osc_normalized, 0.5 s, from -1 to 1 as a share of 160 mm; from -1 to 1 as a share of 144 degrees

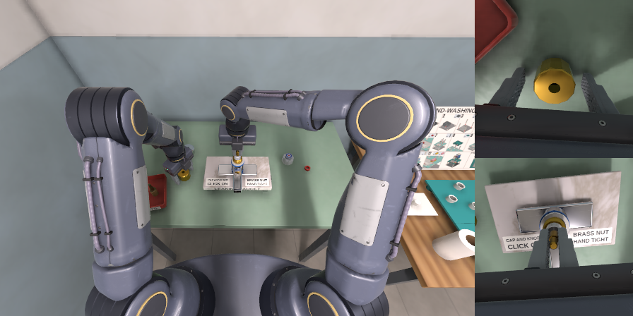R 482 -1 169, 13 0 -99, -2 -100 0, 10. L 487 218 18, 0 0 -100, 86 -51 0, 72. Base. Head 0 52. Camera 45 0 693, 62 0 -79, 0 -100 0

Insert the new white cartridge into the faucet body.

[0.008, 0.007, 0.067, 0.001, -0.003, 0.000, 1.00, 0.006, 0.001, -0.004, 0.000, 0.000, 0.000, -0.31, 0.000, 0.000, 0.000, 0.000, 0.000]
